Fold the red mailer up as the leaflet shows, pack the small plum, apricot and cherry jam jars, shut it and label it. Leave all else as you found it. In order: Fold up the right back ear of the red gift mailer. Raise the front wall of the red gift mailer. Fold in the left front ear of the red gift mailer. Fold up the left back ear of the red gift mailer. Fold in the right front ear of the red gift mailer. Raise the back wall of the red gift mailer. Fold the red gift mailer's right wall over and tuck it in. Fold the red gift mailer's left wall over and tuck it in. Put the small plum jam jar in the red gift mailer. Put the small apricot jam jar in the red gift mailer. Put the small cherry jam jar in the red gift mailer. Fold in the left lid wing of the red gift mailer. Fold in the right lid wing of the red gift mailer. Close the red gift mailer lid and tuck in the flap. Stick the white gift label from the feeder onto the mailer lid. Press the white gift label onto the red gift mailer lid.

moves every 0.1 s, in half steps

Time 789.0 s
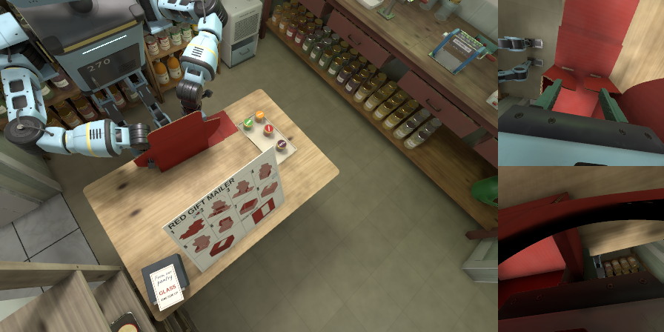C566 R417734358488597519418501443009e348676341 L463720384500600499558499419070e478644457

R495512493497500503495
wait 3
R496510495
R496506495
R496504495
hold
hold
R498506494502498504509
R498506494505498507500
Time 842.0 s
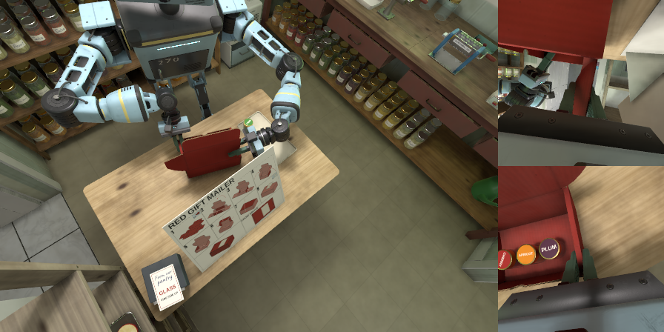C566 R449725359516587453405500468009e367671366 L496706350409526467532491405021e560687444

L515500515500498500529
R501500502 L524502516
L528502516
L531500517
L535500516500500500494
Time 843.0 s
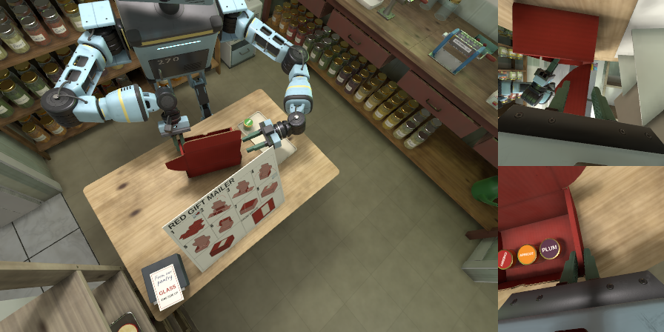C566 R449724359516587453405500468014e366671366 L514705358410529467531487406041e566685454

R494442511502500499500 L505502550476518454497
R486434508513510490500 L490496554471520445500
R477448501526520480500 L490500554470520443500
R475468491537528474500 L491498551471520445500
R475484487542532470497 L493498551473520444496
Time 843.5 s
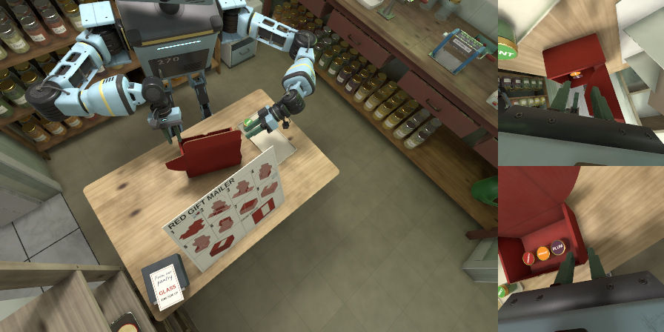C566 R445711360523591466403518482025e357667368 L514706372427561469499454411038e573675464

R476488484543532469500 L495496550473520444500e513456536
R476486484543534469500e436516522 L493496546473520444500e509456533
R478486483543534467500e437514526 L487502536475524445500e501460513
R477486481543534467497 L483506522479526444497
R478490479546534470500 L477514507487528443500
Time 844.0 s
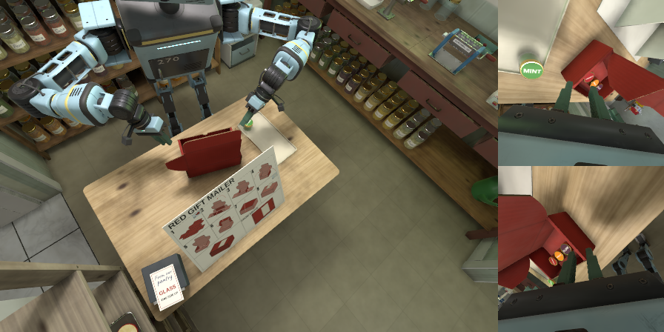C566 R439707356545589493415546525019e339672375 L511706383459583462454445430031e574664469

R484490476545534473500 L474516496489528442500
R488494472546534476500 L473516492491530441500
R490498472547534478496 L473516492491530443500
R492498471548536480500 L473514492490530444500e455462434
R494500470548536480500 L473512492490528444497e452458437
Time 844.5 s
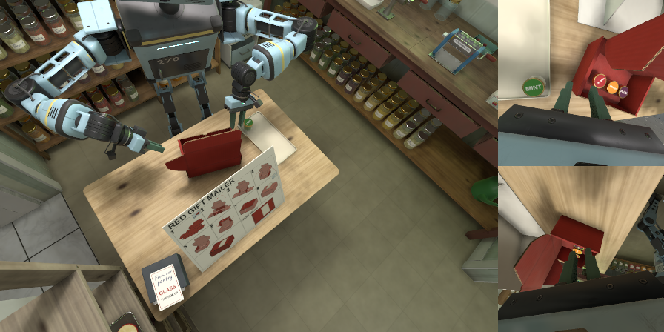C566 R435705349566575511442541570015e332678379 L503710382497591459415476454031e565654453

R493498468548536480500 L475510493490524450500
R491498467548534480495 L480508493495520461500
R492496466548534480500 L490502496497512477500
R497498462545534479497
R509500442539526473500
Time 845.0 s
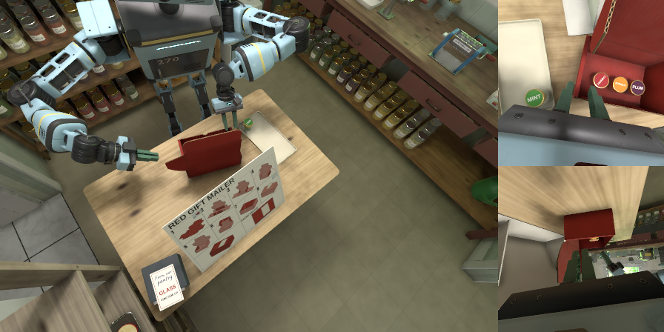C566 R433704339584552515475511596005e330683381 L499712380517587453405501468028e556649443

R524500423530518468495e539534479
R545504421518510466500e563538469
R560504436509504470500
R566502477503500481500
R560504514
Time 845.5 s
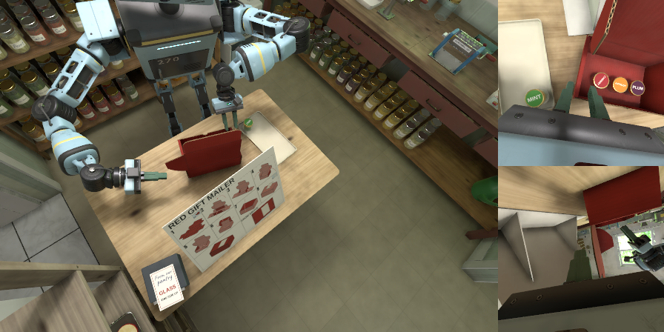C566 R443705322595527515485499599000e344693375 L499712380517587453405500468028e556649443

R536498520
hold
hold
hold
L504528494
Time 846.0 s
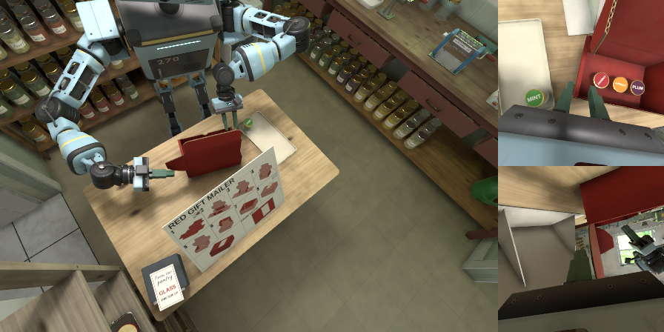C566 R449705325595526515484500599000e346693374 L499712380516587453405500468028e556649443

L507554486500502500497
L506562484
L505554487
L504534494
hold
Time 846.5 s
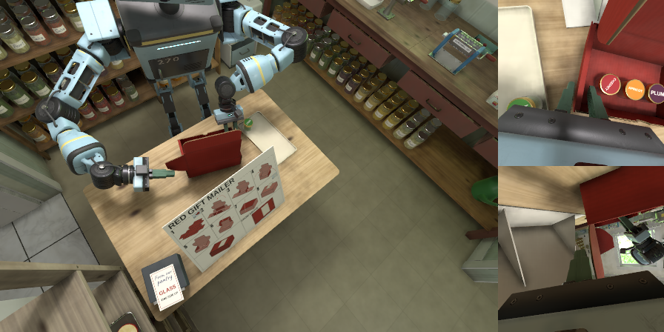C566 R449705325595526515484500599000e346693374 L501725377516587453405500468025e556657440

L500500500
L498500501500500500475
hold
L500500500
hold
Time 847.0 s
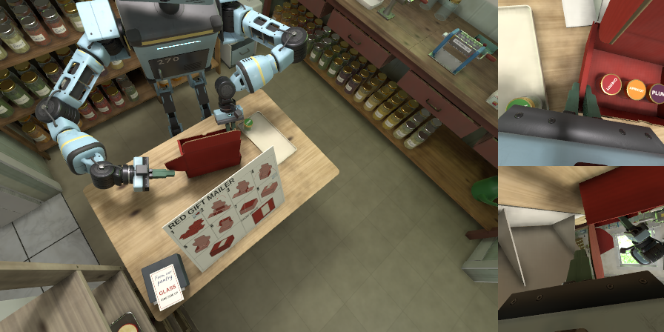C566 R449705325595526515484500599000e346693374 L501725377516587453405500468009e556657440

hold
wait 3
R498500510497502499510
R495500519495502498515
R496500521492498497500
R500500520490492498513
